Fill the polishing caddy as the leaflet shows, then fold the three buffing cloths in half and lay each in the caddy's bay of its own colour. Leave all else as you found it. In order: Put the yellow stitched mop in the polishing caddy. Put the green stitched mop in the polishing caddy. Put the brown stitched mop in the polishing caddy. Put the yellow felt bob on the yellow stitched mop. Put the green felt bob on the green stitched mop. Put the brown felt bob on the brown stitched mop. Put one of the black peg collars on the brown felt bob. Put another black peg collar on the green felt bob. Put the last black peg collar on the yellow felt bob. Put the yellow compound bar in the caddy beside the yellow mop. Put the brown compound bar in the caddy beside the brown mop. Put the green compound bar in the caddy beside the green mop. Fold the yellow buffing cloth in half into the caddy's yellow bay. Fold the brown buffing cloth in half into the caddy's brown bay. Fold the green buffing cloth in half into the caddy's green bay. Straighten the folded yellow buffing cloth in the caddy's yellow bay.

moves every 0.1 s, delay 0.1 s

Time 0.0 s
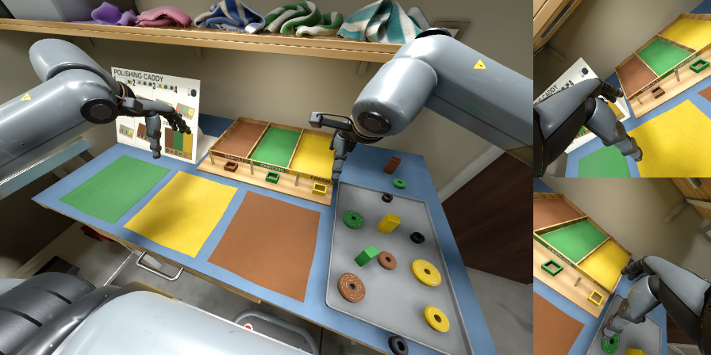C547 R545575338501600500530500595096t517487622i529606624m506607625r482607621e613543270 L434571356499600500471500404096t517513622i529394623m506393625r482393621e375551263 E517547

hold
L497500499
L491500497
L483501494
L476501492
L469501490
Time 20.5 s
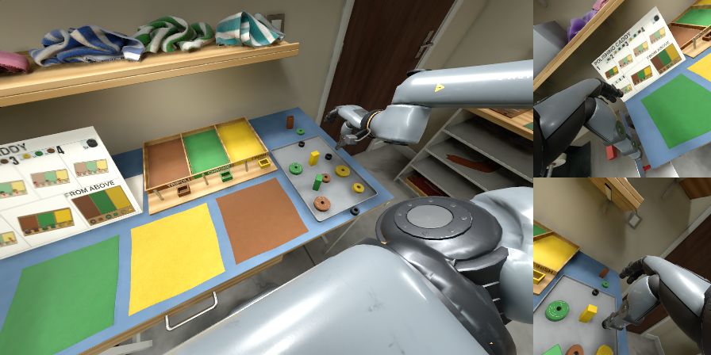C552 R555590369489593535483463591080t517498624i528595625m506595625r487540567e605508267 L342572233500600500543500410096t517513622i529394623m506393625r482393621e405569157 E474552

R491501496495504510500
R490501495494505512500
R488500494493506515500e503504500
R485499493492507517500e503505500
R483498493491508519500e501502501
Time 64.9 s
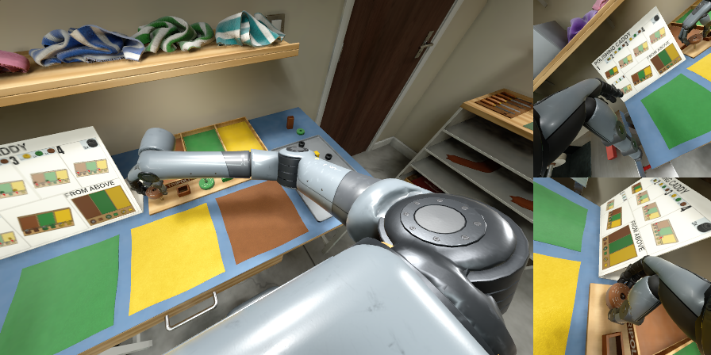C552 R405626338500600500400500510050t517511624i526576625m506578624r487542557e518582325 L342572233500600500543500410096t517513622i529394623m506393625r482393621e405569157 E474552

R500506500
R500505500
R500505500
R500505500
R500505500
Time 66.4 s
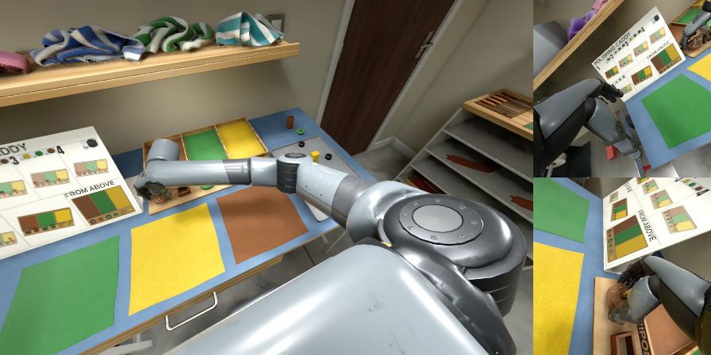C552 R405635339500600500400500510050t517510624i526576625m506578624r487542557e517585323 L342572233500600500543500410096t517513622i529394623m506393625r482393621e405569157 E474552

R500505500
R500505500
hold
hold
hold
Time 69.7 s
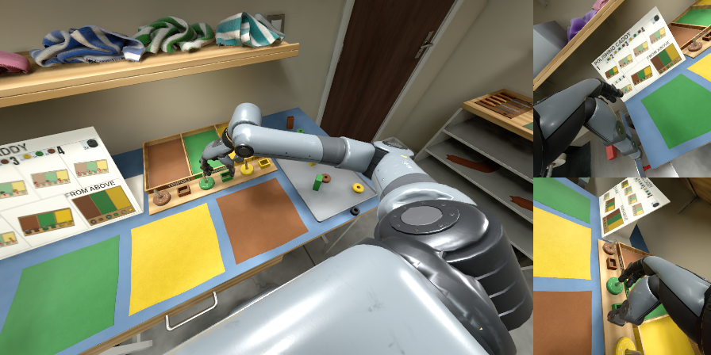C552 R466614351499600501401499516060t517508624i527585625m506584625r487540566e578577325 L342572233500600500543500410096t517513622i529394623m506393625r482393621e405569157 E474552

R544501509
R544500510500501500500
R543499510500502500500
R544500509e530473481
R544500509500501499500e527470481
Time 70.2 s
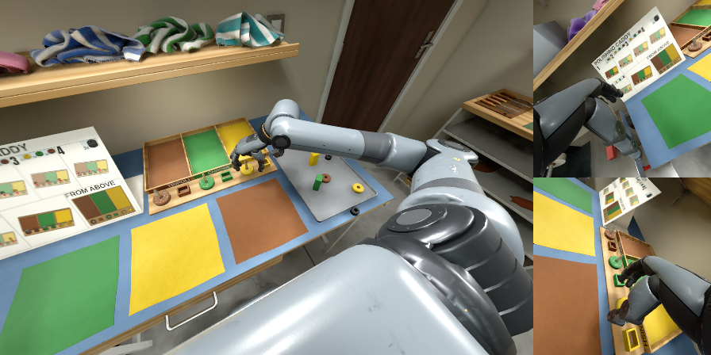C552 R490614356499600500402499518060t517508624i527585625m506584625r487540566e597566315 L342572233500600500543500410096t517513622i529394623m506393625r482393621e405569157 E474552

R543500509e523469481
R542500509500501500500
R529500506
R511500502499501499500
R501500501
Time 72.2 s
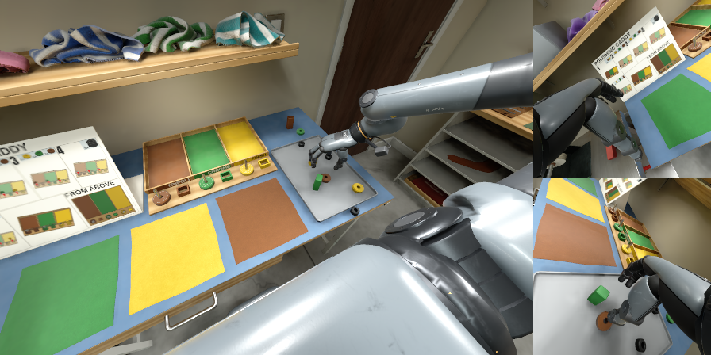C552 R557614357500600501403499526060t517508624i527585625m506584625r487540566e603512288 L342572233500600500543500410096t517513622i529394623m506393625r482393621e405569157 E474552

R545501490499501499500e508502482
R545501491499502499500e508504482
R543503492e508506484
R540505492500502500500e507507488
R531514494e507510495
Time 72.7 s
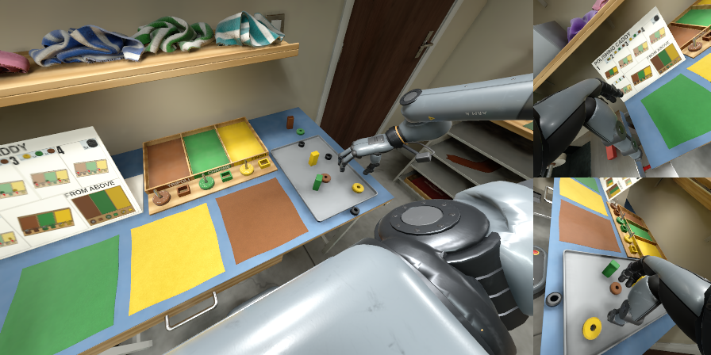C552 R578615352500600500404500529060t517508624i527585625m506584625r487540566e607513280 L342572233500600500543500410096t517513622i529394623m506393625r482393621e405569157 E474552

R518527496e507515505
R508535499e506518512
R502536501e504517517
R500530501
R500522499
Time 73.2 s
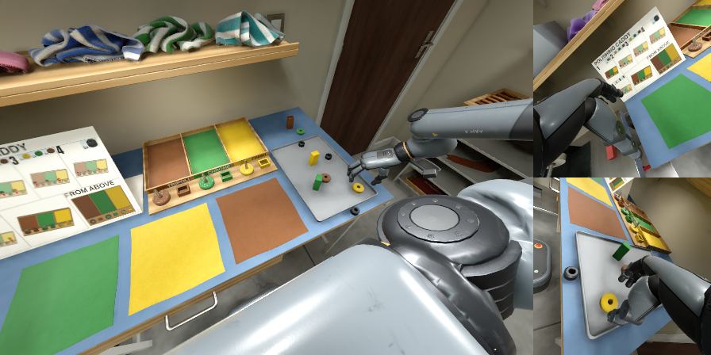C552 R588631350500600500404500530060t517508624i527585625m506584625r487540566e610522285 L342572233500600500543500410096t517513622i529394623m506393625r482393621e405569157 E474552

R500515499
R499511499
R500507500
R500506500
hold
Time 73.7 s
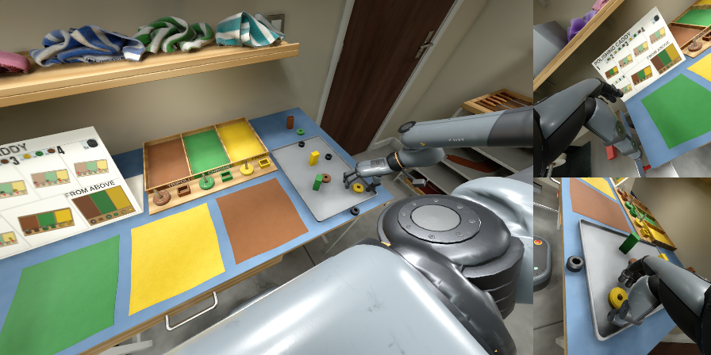C552 R588638350500600500405500530060t517508624i527585625m506584625r487540566e610525289 L342572233500600500543500410096t517513622i529394623m506393625r482393621e405569157 E474552

R500501500
Rt500501500
hold
Rm500499500
Rt500505500i500496500m500496500
R500500498m500495500
Ri500495500m500495500
Rt500504500i500495500m500495500
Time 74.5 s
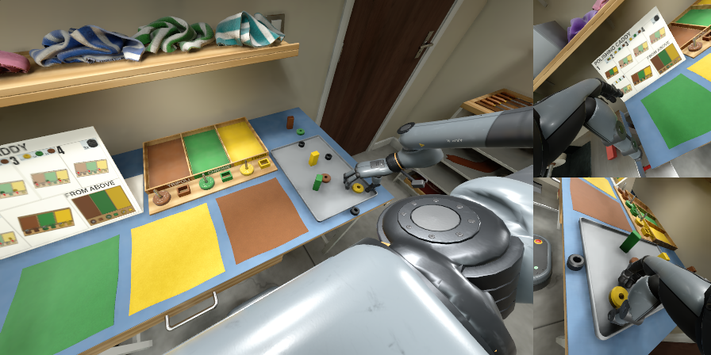C552 R588638350500600500405500530053t516512624i527581625m506580625r487540566e610524288 L342572233500600500543500410096t517513622i529394623m506393625r482393621e405569157 E474552

Rt500504500i500495500m500495500
Ri500495500m500495500
Rt500504500i500495500m500495500
Rt501504500i499494500m500495500
Rt501505500i499494500m500495500
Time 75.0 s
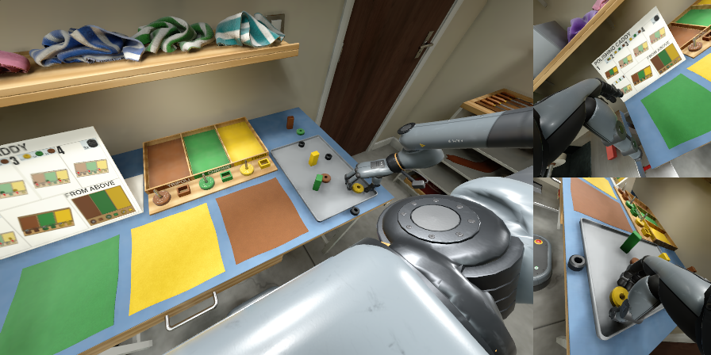C552 R588638350500600500405500530043t516515624i526575625m506574625r487540566e610524288 L342572233500600500543500410096t517513622i529394623m506393625r482393621e405569157 E474552

Rt500505500i499494500m500495500
Rt500501500i499494500m500499500
Ri500497500
Rt501508499i500497499m500496499
Rt501515498i500495498m500493498r500500497
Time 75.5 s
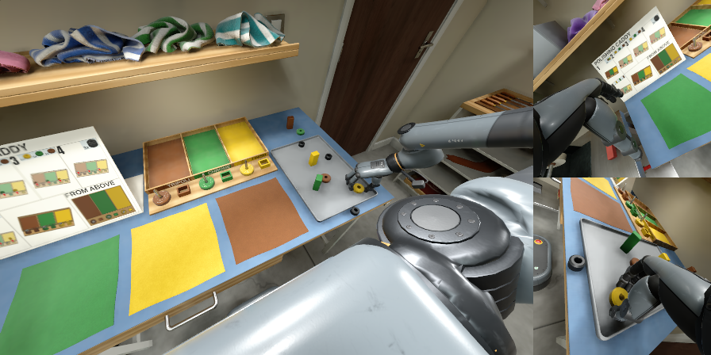C552 R588638350500600500405500530037t517516624i525568625m506570625r487540566e610524288 L342572233500600500543500410096t517513622i529394623m506393625r482393621e405569157 E474552

Rt501514498m500494498
Rt501514498i500494499m500494498r500500497
Rt501515498i499493499m500493498r500500497
Rr500500497
Rt501516497r500500497
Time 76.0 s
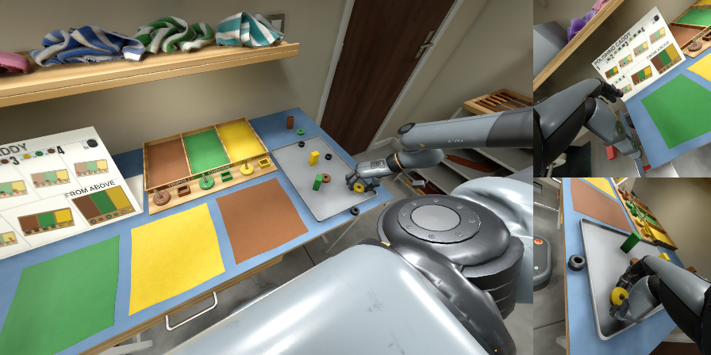C552 R588638350500600500405500530034t517517624i525567625m506569625r487540563e610524288 L342572233500600500543500410096t517513622i529394623m506393625r482393621e405569157 E474552

Rr500500497
Rm500492498
R500497500t501516497i499492498m500492497r500501498
R500490500t501517497
R500481500r500501499
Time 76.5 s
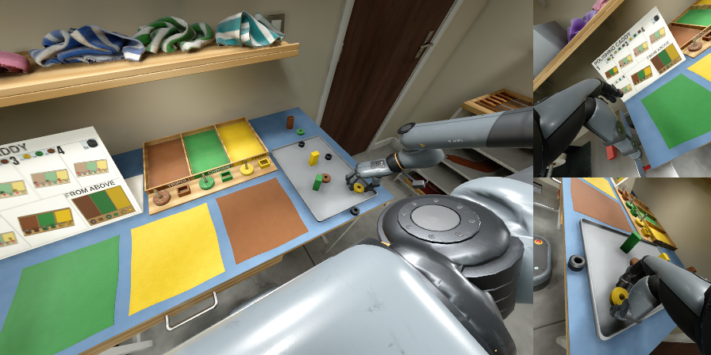C552 R588638350500600500405500530034t517518624i525567625m506569625r487540558e610524288 L342572233500600500543500410096t517513622i529394623m506393625r482393621e405569157 E474552

R500471499m500491497r500501499
R499464499r500501499e502491476
R498461500e501491475
R492467502e500493482
R483476504
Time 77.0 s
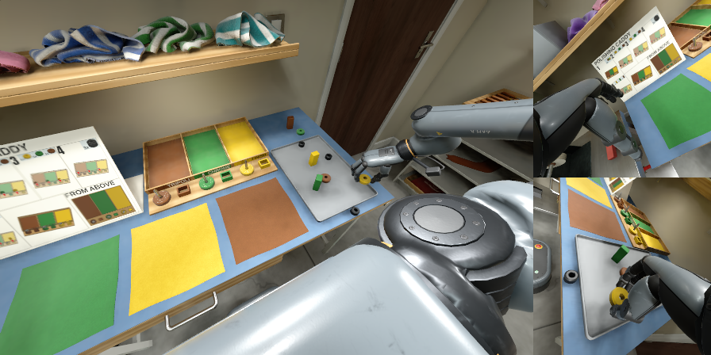C552 R587620350500600501405500530034t516518624i525567625m506569625r487542557e610518276 L342572233500600500543500410096t517513622i529394623m506393625r482393621e405569157 E474552

R471486507499499500500
R463495508
R459499508500498500500
R458500508
R458501509500499500500
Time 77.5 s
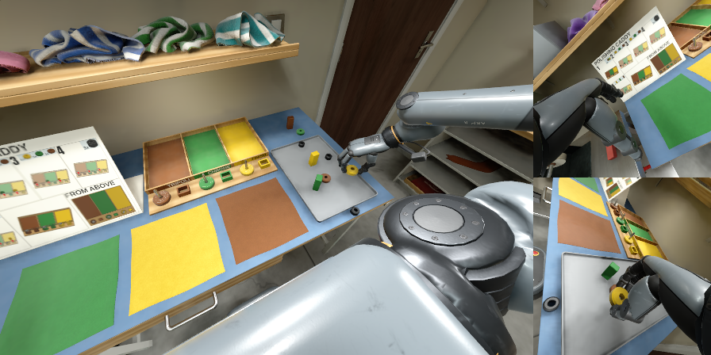C552 R569615354500600500404500528034t516518624i525567625m506569625r487542557e610518280 L342572233500600500543500410096t517513622i529394623m506393625r482393621e405569157 E474552

R458501509500499500500
R458500509501498501500
R458500508
R458500508500499500500
R458500509500499500500
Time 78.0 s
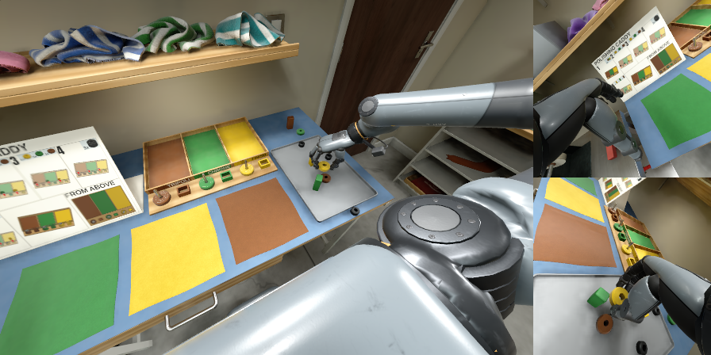C552 R546615359500600500403500526034t516518624i525567625m506569625r487542557e608523291 L342572233500600500543500410096t517513622i529394623m506393625r482393621e405569157 E474552

R458500509500498500500
R458500509t502518496r500501499
R458500509501499500500
R458500508501499501500
R458499508
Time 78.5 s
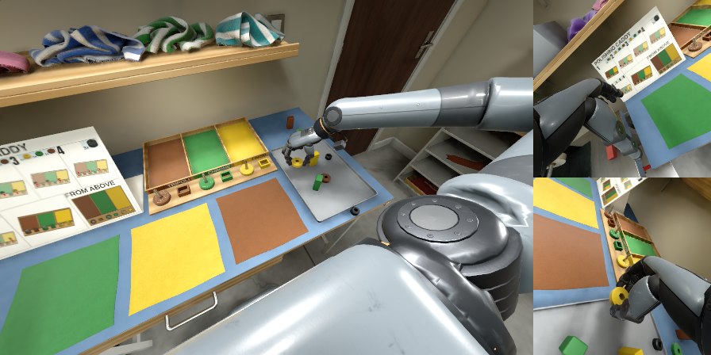C552 R523615364500600500403500523034t517518623i525567625m506569625r486543556e604532306 L342572233500600500543500410096t517513622i529394623m506393625r482393621e405569157 E474552

R459500509500499500500
R459500509500498500500
R458500509
R458500509501499500500
R458500509501499500500
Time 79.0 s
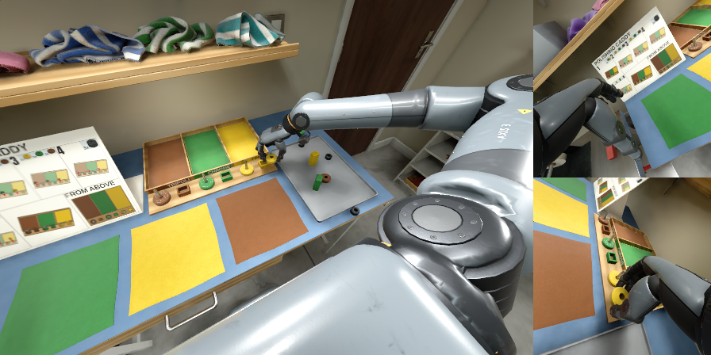C552 R502615368500600499402500521034t517518623i525567625m506569625r486543556e596540318 L342572233500600500543500410096t517513622i529394623m506393625r482393621e405569157 E474552

R461501508501499501500
R465503507500499501500
R473505505500499500500
R482507504
R491506502
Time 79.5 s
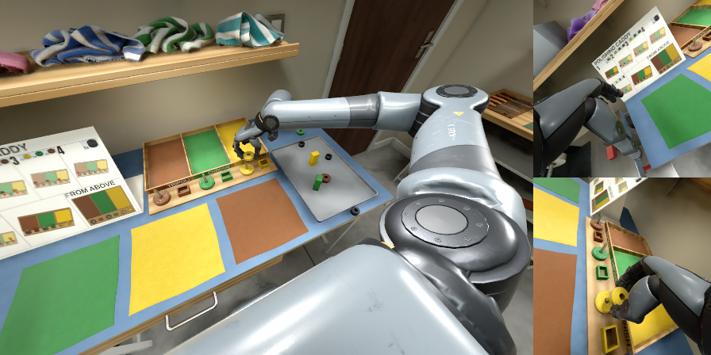C552 R481617373500600499402501518034t517518623i525567625m506569625r486543556e581549330 L342572233500600500543500410096t517513622i529394623m506393625r482393621e406569157 E474552

hold
hold
R501500500
hold
hold
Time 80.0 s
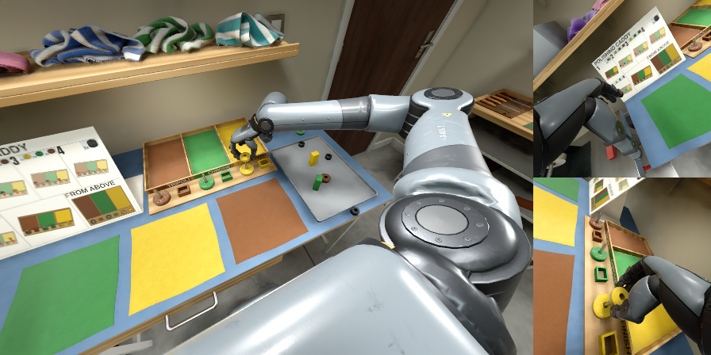C552 R480619373500600500402500518034t517518623i525567625m506569625r486543556e581550330 L342572233500600500543500410096t517513622i529394623m506393625r482393621e405569157 E474552

hold
R501500500
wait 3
R499501500
R499502499
R499504499
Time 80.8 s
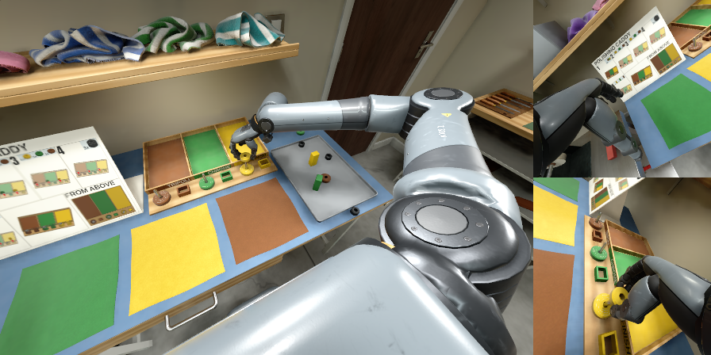C552 R480619373500600500402500518034t517518623i525567625m506569625r486543556e581550330 L342572233500600500543500410096t517513622i529394623m506393625r482393621e405569157 E474552

R500505499
R500505500
R500505500
R500505500t502517497i499491497
R500506500
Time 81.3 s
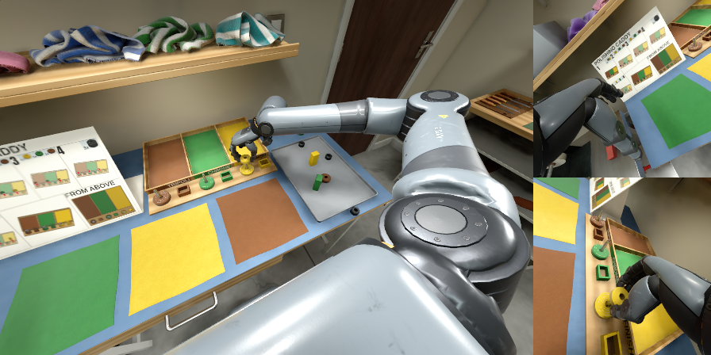C552 R480622373500600500402500518034t517518623i525567625m506569625r486543556e580551330 L342572233500600500543500410096t517513622i529394623m506393625r482393621e405569157 E474552

R500506500
R500506500
R501505500
R501505500
R500505500
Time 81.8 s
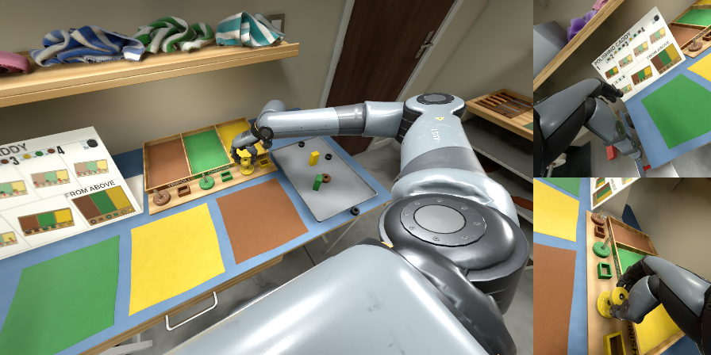C552 R480625373500600500402500518034t517518623i525567625m506569625r486543556e580553330 L342572233500600500543500410096t517513622i529394623m506393625r482393621e405569157 E474552

R500505500
R500505500
R500506500
R500506500
R500505500e500499500
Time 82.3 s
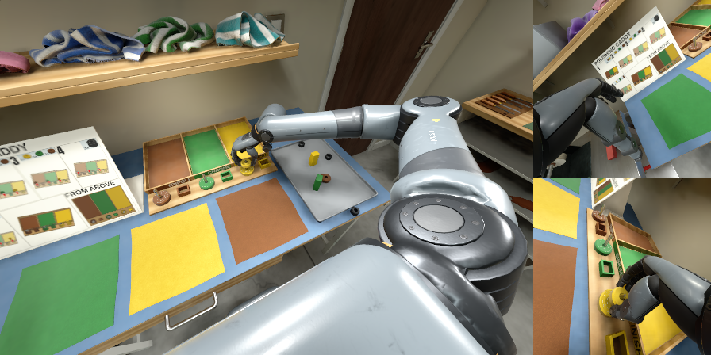C552 R480628373500600500402500518034t517518623i525567625m506569625r486543556e579554331 L342572233500600500543500410096t517513622i529394623m506393625r482393621e405569157 E474552

R500505500e500499500
R500505500e498501501
R500506499
R500505500
R500505500
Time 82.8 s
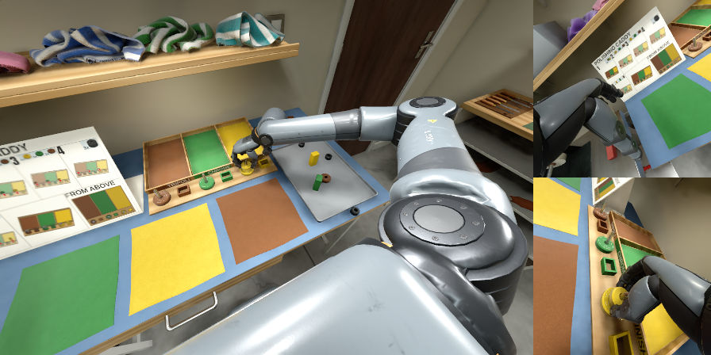C552 R480631373500600500402500518034t517518623i525567625m506569625r486543556e579555331 L342572233500600500543500410096t517513622i529394623m506393625r482393621e405569157 E474552

R500505500
R500504500
hold
hold
Rt501517497m500492497
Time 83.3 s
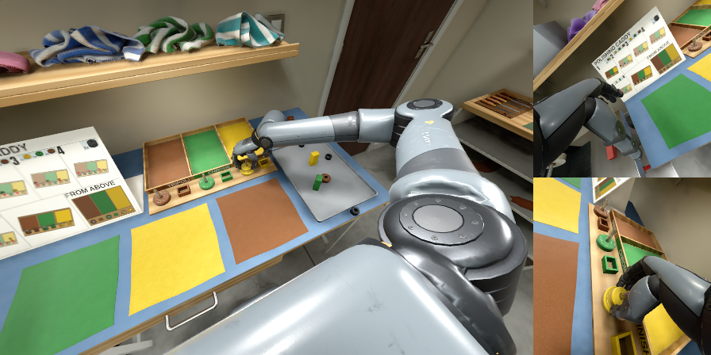C552 R480633373500600500402500518034t517518623i525567625m506569625r486543556e578556331 L342572233500600500543500410096t517513622i529394623m506393625r482393621e405569157 E474552

Rt500508499i500496499m500496499
Rt500499500i500501500m500500501
R500499500m500501500
Rt500499500i500502500m500502500
Rt500499500i500502500m500502500
Rt500497500i500503500m500503500
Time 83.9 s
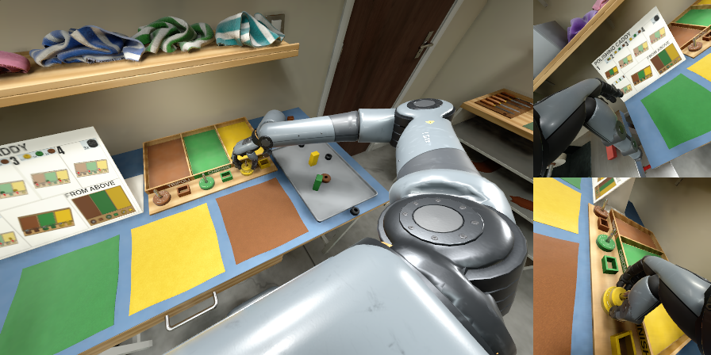C552 R480632373500600500402500518038t517516624i526569625m506571625r486543556e578556331 L342572233500600500543500410096t517513622i529394623m506393625r482393621e405569157 E474552

Ri501507500m500506500r500498504
R500495500t500499500r500499505
R500488500t500502500r500499505
R500478500t500503500r500499506
R501470500i500501500r500499505
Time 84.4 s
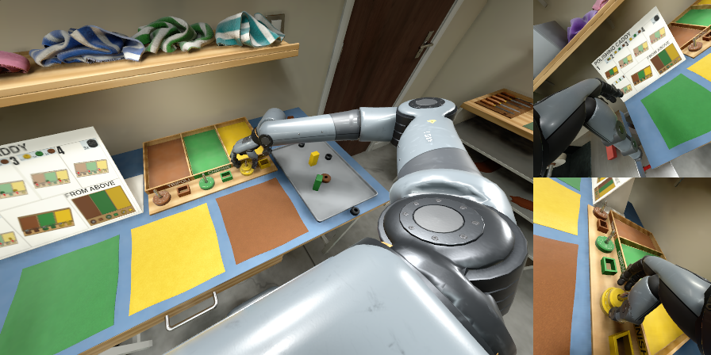C552 R480629373500600500402500518046t517514624i526576625m506577625r487542561e579554331 L342572233500600500543500410096t517513622i529394623m506393625r482393621e405569157 E474552

R505470503500502500500r500499504
R511475508500506500500t500499500i500502500m500501500
R519486514500510500500t500499500i500501500r500500501
R525495520500513500500i500501500r500500501
R527501522500514500500t500499500i500501500m500501499
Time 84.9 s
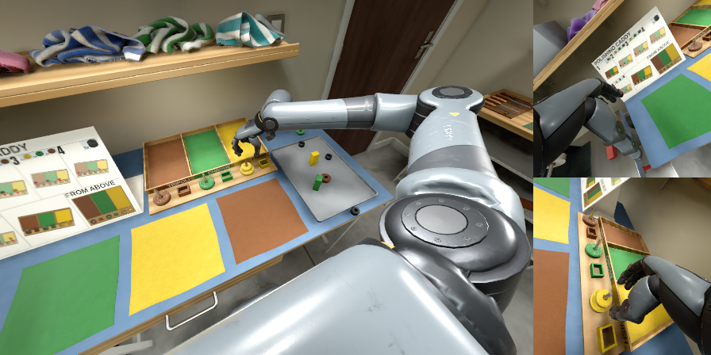C552 R486617377500600500404500529046t517515624i526578625m506578625r487540566e585548328 L342572233500600500543500410096t517513622i529394623m506393625r482393621e406569157 E474552

R528502522500515500500e511492492
R528502522500515500500t500498500i500502500m500502500
R527500523500515500500
R528501522500515500500t500498500i500502500m500502500
R528501522500515500500
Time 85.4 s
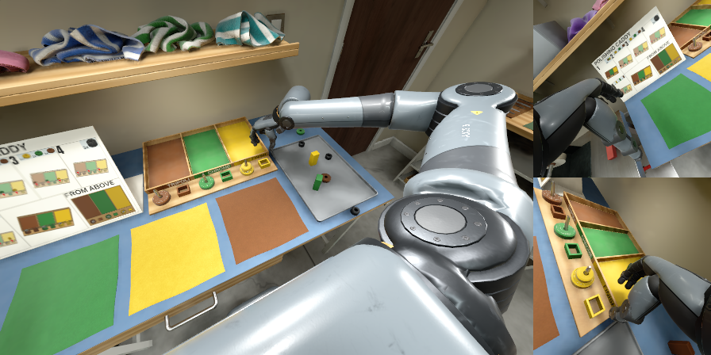C552 R501617390500600500416500555049t517514624i527580625m506580625r487540567e590545324 L342572233500600500543500410096t517513622i529394623m506393625r482393621e405569157 E474552

R528501523500515500500t500498500i500502500m500502500
R528501522500515500500i500501500
R528501522500515500500t500498500i500502500m500502500
R528501522501515500500
R528502522500515500500t500498500i500502500m500502500
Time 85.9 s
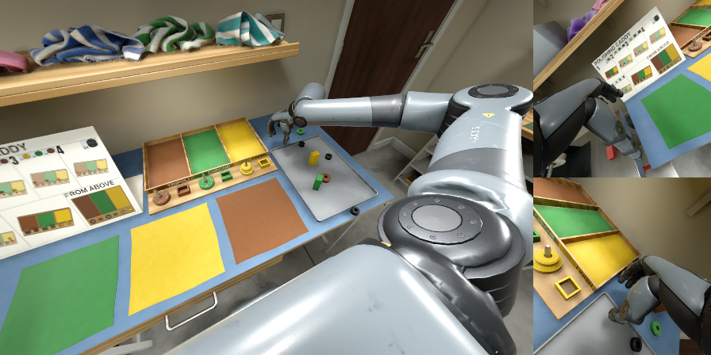C552 R516617402499600500435500576054t516512624i527582625m506582625r487540567e593545321 L342572233500600500543500410096t517513622i529394623m506393625r482393621e405569157 E474552

R527502522500515500500
R525502523500515499500
R522504524500515499500i500501500
R519506525500515500500
R517507526501515500500e489506508
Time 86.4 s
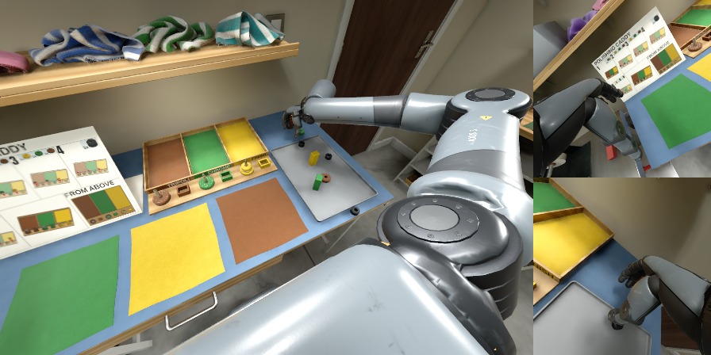C552 R530619414500600500459500591057t516510624i527584625m506584625r487540567e592548322 L342572233500600500543500410096t517513622i529394623m506393625r482393621e405569157 E474552

R515507527501515500500
R514507527500515500500
R514508527500515500500
R514507527501515500500
R514508526500515499500
